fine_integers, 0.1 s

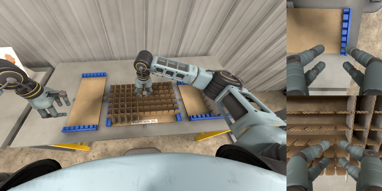R 452 -27 113, 1 0 -100, -1 100 0, 14, tips 18 -15 131, 19 15 131, -19 16 131, -19 -16 131. L 339 357 181, 0 0 -100, -100 -2 0, 34, tips 19 25 131, 19 -25 131, -19 -25 131, -19 25 131. Base. Head -4 57. Camera 123 -2 593, 54 -4 -84, -7 -100 0
45161,-2668,11331,-182,31350,7,1441,1838,-1513,13092,1857,1547,13067,-1857,1560,13084,-1857,-1558,13088,33941,35672,18097,22394,-22027,-42,3440,1882,2546,13105,1857,-2514,13080,-1857,-2544,13079,-1857,2536,13109,0,0,0,-702,9973

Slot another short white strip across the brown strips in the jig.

45199,-9214,11380,-181,31408,-25,740,1838,-1213,12992,1857,1047,12967,-1857,1060,12984,-1857,-1058,12988,33952,35608,18119,22412,-22043,-77,3436,1883,2551,13101,1857,-2525,13074,-1857,-2555,13073,-1857,2547,13103,-7,0,0,-711,9973
